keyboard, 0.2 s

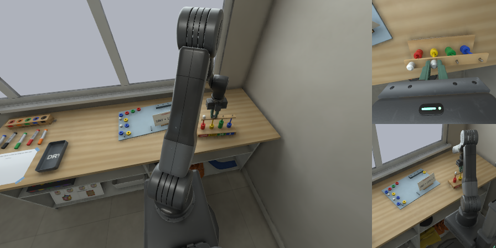R 171 612 601, 0 100 0, 100 0 9, 17. Base. Head -11 49. Camera 763, 0 75 66, 100 0 0

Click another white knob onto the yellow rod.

> r2 z15
